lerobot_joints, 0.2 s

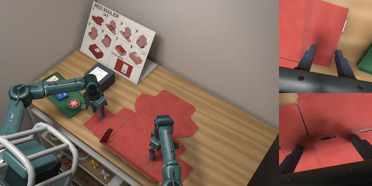R joints 82 17 -82 62 81 -91 -46, 576 -104 795, 0 1 -100, -100 -1 0, 110. L joints 92 43 -96 79 97 -81 34, 546 247 807, 1 -10 -99, 1 99 -10, 44. Torso joints 259. Base. Camera -123 -514 2141, 51 39 -76, 62 -78 1
{"right_j1.pos": 82.3, "right_j2.pos": 17.2, "right_j3.pos": -82.1, "right_j4.pos": 62.4, "right_j5.pos": 81.2, "right_j6.pos": -91.4, "right_j7.pos": -46.2, "right_grip.pos": 100, "left_j1.pos": 91.5, "left_j2.pos": 43.0, "left_j3.pos": -96.3, "left_j4.pos": 78.6, "left_j5.pos": 96.6, "left_j6.pos": -81.2, "left_j7.pos": 34.4, "left_grip.pos": 40, "t1.pos": 259.2, "forward.pos": 0.0, "left.pos": 0.0, "turn_left.pos": 0.0}

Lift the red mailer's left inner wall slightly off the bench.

{"right_j1.pos": 81.2, "right_j2.pos": 17.0, "right_j3.pos": -82.5, "right_j4.pos": 61.5, "right_j5.pos": 80.9, "right_j6.pos": -90.5, "right_j7.pos": -46.3, "right_grip.pos": 100, "left_j1.pos": 90.6, "left_j2.pos": 45.0, "left_j3.pos": -97.6, "left_j4.pos": 80.7, "left_j5.pos": 96.3, "left_j6.pos": -79.5, "left_j7.pos": 34.3, "left_grip.pos": 40, "t1.pos": 261.1, "forward.pos": 0.0, "left.pos": -0.1, "turn_left.pos": 0.0}
